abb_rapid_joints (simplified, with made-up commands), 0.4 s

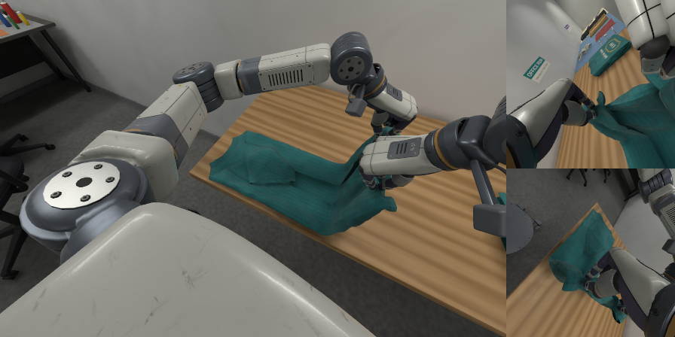R joints 75 28 -58 120 84 -91 -19, 418 -23 225, 28 -17 -94, -17 96 -23, 0, tips 13 35 125, 17 49 125, 7 45 63, -10 42 56, -22 42 51. L joints 78 35 -68 101 81 -55 -8, 575 7 225, 21 -16 -96, -34 91 -23, 0, tips 14 -40 125, 16 -55 127, 6 -45 63, -10 -43 56, -22 -42 51. Torso joints 659. Base. Head 39 54. Camera 107 45 561, 46 37 -81, 63 -78 0
T_ROB_R: MoveAbsJ [74.5,27.8,-58.2,120.5,83.6,-91.4,-19.2], v10, fine, tool0;
T_ROB_R: g_MoveTo 0.0;
T_ROB_R: Set_thumb [13.1,35.0,124.6];
T_ROB_R: Set_index [17.0,49.4,125.1];
T_ROB_R: Set_middle [6.7,44.9,62.8];
T_ROB_R: Set_ring [-10.5,42.5,56.0];
T_ROB_R: Set_little [-22.0,41.8,51.0];
T_ROB_L: MoveAbsJ [77.7,35.1,-68.3,100.9,81.1,-55.2,-8.2], v10, fine, tool0;
T_ROB_L: g_MoveTo 0.0;
T_ROB_L: Set_thumb [14.3,-39.6,125.0];
T_ROB_L: Set_index [16.2,-55.3,126.6];
T_ROB_L: Set_middle [6.5,-44.8,62.7];
T_ROB_L: Set_ring [-10.0,-43.2,55.8];
T_ROB_L: Set_little [-21.7,-42.0,51.1];
Set_torso [659.2];
Set_base [0.0,0.0,0.0];
Set_head [38.8,54.3];

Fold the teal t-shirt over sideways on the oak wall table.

T_ROB_R: MoveAbsJ [81.6,18.6,-59.2,115.3,85.4,-95.8,-13.7], v150, fine, tool0;
T_ROB_R: Set_thumb [20.1,75.3,103.1];
T_ROB_R: Set_index [25.3,12.3,100.0];
T_ROB_R: Set_middle [6.7,44.9,62.7];
T_ROB_R: Set_ring [-10.7,42.7,55.7];
T_ROB_R: Set_little [-21.5,41.5,51.4];
T_ROB_L: MoveAbsJ [79.5,41.6,-65.3,103.3,89.1,-56.2,-11.7], v150, fine, tool0;
T_ROB_L: Set_thumb [20.0,-80.0,101.5];
T_ROB_L: Set_index [25.0,-12.7,100.4];
T_ROB_L: Set_middle [6.5,-44.8,62.6];
T_ROB_L: Set_ring [-10.2,-43.5,55.6];
T_ROB_L: Set_little [-21.3,-42.0,51.1];
Set_torso [658.0];
